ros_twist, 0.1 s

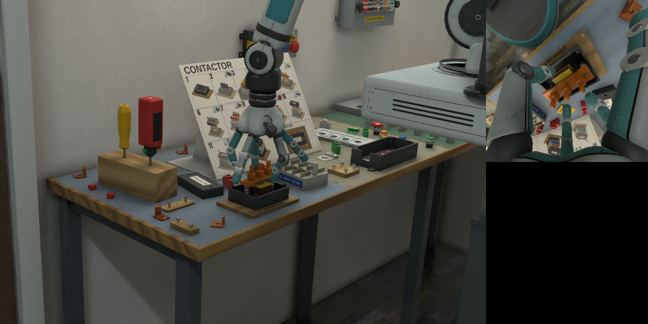R 453 146 80, 0 -1 -100, 100 -1 0, 69, tips 0 -43 147, 112 -36 130, 25 34 147, -25 34 147, -112 -36 130. Base. Camera -470 1220 548, 64 -71 -30, -73 -68 4

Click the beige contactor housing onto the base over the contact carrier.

twist: {linear: {x: 0.000, y: 0.000, z: 0.000}, angular: {x: 0.00, y: 0.00, z: 0.00}}
gripper: {position: 0.090}
thumb: {thumb_x: 0.000, thumb_y: -0.036, thumb_z: 0.000}
index: {index_x: 0.000, index_y: 0.000, index_z: 0.000}
middle: {middle_x: 0.022, middle_y: 0.021, middle_z: 0.002}
ring: {ring_x: -0.021, ring_y: 0.036, ring_z: 0.000}
little: {little_x: 0.000, little_y: 0.000, little_z: 0.000}
cmd_vel: {linear: {x: 0.000, y: 0.000}, angular: {z: 0.00}}
